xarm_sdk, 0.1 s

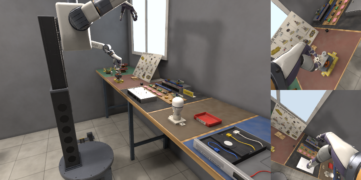R 449 47 1373, 0 0 -100, 100 0 0, 96, tips 15 -12 123, 21 106 124, 4 106 125, -13 107 122, -28 104 102. L 434 337 950, -1 0 -100, -87 50 1, 14, tips 15 -27 125, 15 -67 125, 7 -45 63, -10 -42 56, -22 -42 51. Camera -48 -1210 1237, 38 87 -31, 91 -40 -3
right.set_servo_cartesian([449.0, 47.3, 1372.7, 180.0, 0.0, 90.0])
right.set_gripper_position(850)
right.move_thumb(14.9, -12.0, 123.1)
right.move_index(21.1, 105.6, 124.2)
right.move_middle(3.9, 106.3, 125.3)
right.move_ring(-12.6, 106.7, 121.6)
right.move_little(-28.1, 104.3, 102.2)
left.set_servo_cartesian([434.2, 337.0, 950.0, 179.6, -0.2, -120.0])
left.set_gripper_position(122)
left.move_thumb(15.0, -26.8, 124.5)
left.move_index(14.8, -66.6, 125.3)
left.move_middle(6.7, -44.7, 62.7)
left.move_ring(-10.1, -42.1, 56.3)
left.move_little(-21.8, -41.6, 51.1)

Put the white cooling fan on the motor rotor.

right.set_servo_cartesian([448.9, 47.2, 1372.8, 180.0, -0.1, 89.9])
left.set_servo_cartesian([433.9, 336.0, 947.5, 179.1, -0.4, -120.0])
left.set_gripper_position(0)
left.move_thumb(15.9, -36.8, 122.3)
left.move_index(16.9, -56.8, 123.0)
left.move_middle(6.7, -44.8, 62.6)
left.move_ring(-10.6, -41.6, 56.8)
left.move_little(-21.1, -40.8, 51.8)
